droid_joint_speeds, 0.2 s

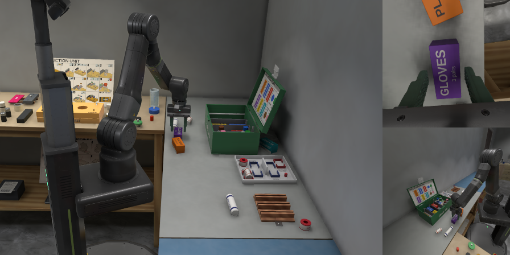R joints -41 35 100 0 44 -23, 426 227 851, 0 0 -100, -90 44 0, 52. Torso joints 408. Base. Camera -279 -1318 1642, 41 81 -42, 90 -43 4

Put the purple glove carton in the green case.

[0.01, 0.07, 0.01, 0.00, -0.08, -0.01, 0.53, 0.000, 0.000, 0.000, 0.00]
